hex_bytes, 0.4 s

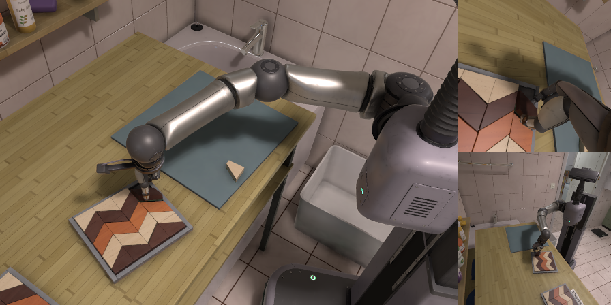R -124 784 567, 4 95 -30, -11 31 95, 15, tips 13 19 104, 13 56 106, 6 38 53, -8 36 47. Base. Camera 1618, 6 75 66, 100 -8 0

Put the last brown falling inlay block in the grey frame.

7FB80982D800800800FFF800800800800800800800800800800800800800800800
